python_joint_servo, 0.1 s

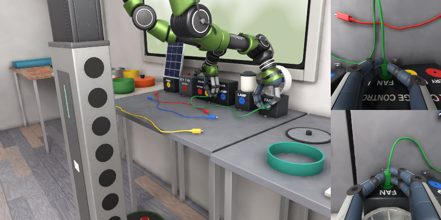R joints 2 9 69 -35 -76 -94, 507 -283 52, -4 9 -100, -17 98 9, 6, tips 0 -8 143, 12 15 147, -12 14 147. L joints -31 22 52 -33 -88 -66, 505 18 53, -3 -8 -100, 21 97 -9, 5, tips 0 10 143, 12 -13 146, -12 -12 147. Torso joints 824. Base. Camera -437 -927 371, 55 78 -28, 81 -59 -5
right.servo_j([0.027, 0.165, 1.213, -0.618, -1.323, -1.637])
right.gripper.move(0.006)
right.move_thumb(0.000, -0.008, 0.143)
right.move_index(0.012, 0.015, 0.147)
right.move_middle(-0.012, 0.014, 0.147)
left.servo_j([-0.542, 0.378, 0.907, -0.567, -1.534, -1.151])
left.gripper.move(0.005)
left.move_thumb(0.000, 0.010, 0.143)
left.move_index(0.012, -0.013, 0.146)
left.move_middle(-0.012, -0.012, 0.147)
torso.move(0.824)
base.move(0.000, 0.000, 0.000)

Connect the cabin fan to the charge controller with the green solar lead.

right.servo_j([0.028, 0.145, 1.243, -0.618, -1.320, -1.630])
right.move_thumb(0.000, -0.016, 0.145)
right.move_index(0.012, 0.016, 0.146)
right.move_middle(-0.012, 0.015, 0.146)
left.servo_j([-0.550, 0.357, 0.946, -0.571, -1.541, -1.142])
left.gripper.move(0.006)
left.move_thumb(0.000, 0.016, 0.145)
left.move_index(0.012, -0.016, 0.146)
left.move_middle(-0.012, -0.015, 0.146)
base.move(0.001, 0.000, 0.001)
